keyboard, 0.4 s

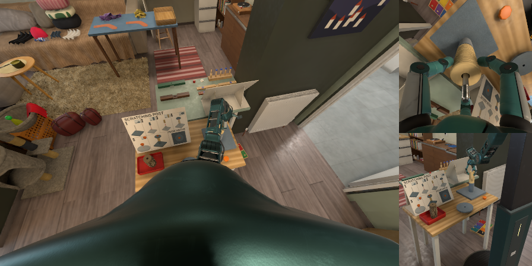R 152 747 501, 0 100 0, -80 0 -60, 52, tips 0 -36 152, 30 18 152, -28 16 152. Base. Camera 971, 0 87 50, 100 0 0

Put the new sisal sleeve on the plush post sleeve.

> d1 r21 s1 z13 thumb 0 -10 0 index 8 5 0 middle -10 6 0
